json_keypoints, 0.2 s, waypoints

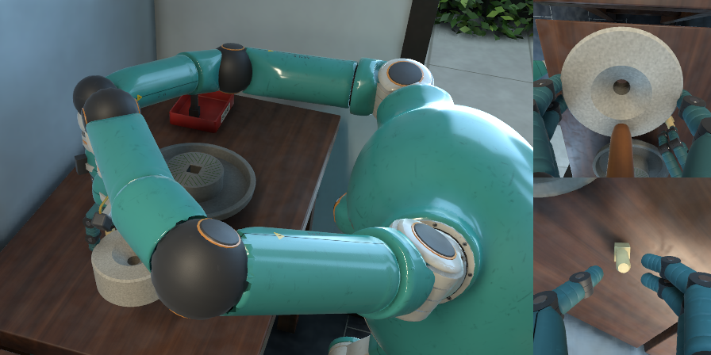R 583 4 888, -2 4 -100, -62 79 4, 40, tips 0 -29 145, 12 28 146, -12 28 147. L 477 175 980, -6 1 -100, 99 -12 -6, 110, tips 0 64 147, 12 -64 147, -12 -63 147. Base. Camera 222 827 1660, 8 -79 -61, -99 -15 6
{"right": {"points": [584.9, -0.7, 1008.0, 601.5, -19.4, 886.9, 564.7, 27.5, 889.3], "thumb": [0.0, -28.8, 145.2], "index": [11.5, 28.0, 146.4], "middle": [-11.5, 28.0, 146.8]}, "left": {"points": [484.4, 173.4, 1099.3, 541.8, 166.9, 975.7, 412.9, 182.6, 983.4], "thumb": [0.0, 63.8, 146.5], "index": [11.5, -64.1, 147.1], "middle": [-11.5, -62.7, 147.5]}, "base": [0.0, 0.0, 0.000]}

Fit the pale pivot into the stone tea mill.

{"right": {"points": [584.8, -0.8, 991.0, 599.0, -16.1, 870.1, 567.3, 24.2, 872.2], "thumb": [0.0, -23.8, 145.2], "index": [11.5, 23.0, 146.4], "middle": [-11.5, 22.0, 146.8]}, "left": {"points": [483.8, 173.0, 1104.6, 533.9, 167.5, 981.4, 419.8, 181.4, 988.2], "thumb": [0.0, 24.9, 146.2], "index": [11.5, -33.4, 149.0], "middle": [-11.5, -33.0, 149.1]}}
